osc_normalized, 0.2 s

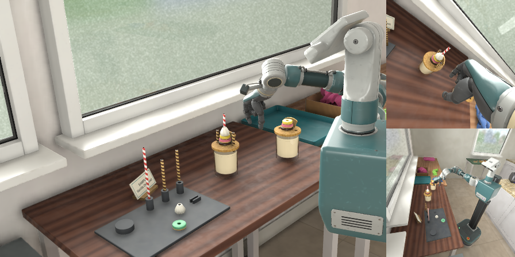R 422 -439 223, -5 -8 -100, 81 -59 0, 28, tips 15 17 125, 15 77 126, 6 43 74, -10 41 66, -22 39 59. Base. Camera -36 1010 816, 40 -84 -37, -91 -41 -6

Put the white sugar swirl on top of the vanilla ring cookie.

[0.140, 0.288, -0.112, 0.000, -0.002, -0.046, 0.41, 0.000, 0.000, 0.000, 0.000, 0.000, 0.000, 0.000, 0.000, 0.000, 0.000, 0.000, 0.000, 0.000, 0.000, 0.000, 0.000, 0.000, 0.000]
